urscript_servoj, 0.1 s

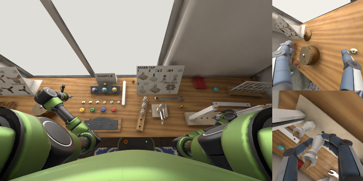R joints 68 2 95 24 -44 153, 344 -686 96, 18 -21 -96, -62 73 -27, 20, tips 0 -18 145, 12 19 146, -12 19 146. L joints 48 4 115 18 -100 33, 482 590 225, 46 63 -63, 7 -73 -68, 126, tips 0 75 145, 12 -74 147, -12 -74 147. Torso joints 701. Base. Head 0 60. Camera 150 0 910, 47 0 -88, 0 -100 0
servoj([1.1905, 0.0353, 1.6611, 0.4143, -0.7737, 2.6767]) # right
rq_move(214) # right
set_thumb([0.000, -0.018, 0.145]) # right
set_index([0.012, 0.019, 0.146]) # right
set_middle([-0.012, 0.019, 0.146]) # right
servoj([0.8293, 0.0651, 2.0029, 0.3158, -1.7482, 0.5821]) # left
rq_move(0) # left
set_thumb([0.000, 0.075, 0.145]) # left
set_index([0.012, -0.074, 0.147]) # left
set_middle([-0.012, -0.074, 0.147]) # left
set_torso([0.701])
set_base([0.000, 0.000, 0.0000])
set_head([0.0020, 1.0476])

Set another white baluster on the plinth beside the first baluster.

servoj([1.1948, 0.0290, 1.6486, 0.4383, -0.7512, 2.6551]) # right
rq_move(243) # right
set_thumb([0.000, -0.011, 0.143]) # right
set_index([0.012, 0.012, 0.144]) # right
set_middle([-0.012, 0.013, 0.144]) # right
set_base([0.000, 0.000, -0.0001])
